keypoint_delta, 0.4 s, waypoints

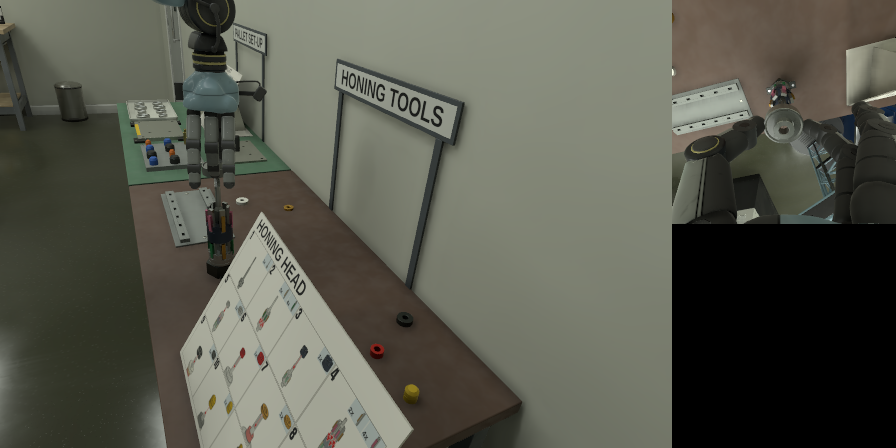R -218 309 789, 1 100 -3, 18 -4 -98, 48, tips 0 -37 176, 30 97 176, 0 34 178, -30 95 176. Camera 580, 4 48 88, 100 -9 0

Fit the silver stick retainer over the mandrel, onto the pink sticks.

R499509501503500486498501515t500514496i500500500m500477494r500500499
